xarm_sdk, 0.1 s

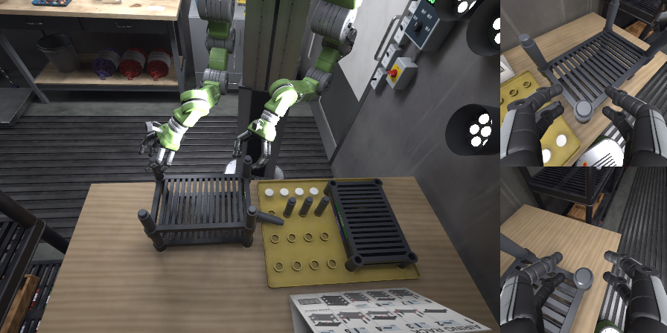R 539 -324 264, 43 -56 -71, -79 -62 0, 62, tips 18 -39 147, 18 39 147, -18 39 147, -18 -38 146. L 464 -8 263, 62 -33 -71, -47 -88 0, 62, tips 18 39 147, 18 -39 147, -18 -39 147, -18 39 146. Base. Camera 1022 53 947, -61 -5 -79, -17 98 7
right.set_servo_cartesian([538.8, -324.0, 263.5, 179.8, -44.8, -51.9])
right.set_gripper_position(415)
right.move_thumb(18.4, -38.7, 146.7)
right.move_index(18.4, 38.9, 146.8)
right.move_middle(-18.4, 39.1, 146.8)
right.move_ring(-18.4, -38.4, 146.5)
left.set_servo_cartesian([464.5, -8.1, 263.2, -180.0, -44.9, -28.3])
left.set_gripper_position(418)
left.move_thumb(18.3, 39.1, 146.5)
left.move_index(18.4, -38.9, 146.6)
left.move_middle(-18.4, -39.2, 146.8)
left.move_ring(-18.4, 38.8, 146.4)
base.move(0.0, 0.0, 0.0)

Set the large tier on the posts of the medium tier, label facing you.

right.set_servo_cartesian([539.1, -323.8, 268.7, 179.8, -44.8, -51.9])
right.move_thumb(18.4, -38.9, 146.7)
right.move_index(18.4, 38.6, 146.7)
right.move_middle(-18.4, 38.5, 146.3)
right.move_ring(-18.4, -38.9, 146.5)
left.set_servo_cartesian([464.4, -8.7, 270.5, -180.0, -44.9, -28.3])
left.set_gripper_position(420)
left.move_thumb(18.3, 39.3, 146.5)
left.move_index(18.4, -39.5, 146.5)
left.move_middle(-18.4, -39.2, 146.9)
left.move_ring(-18.4, 38.6, 146.8)
base.move(0.0, 0.1, 0.0)
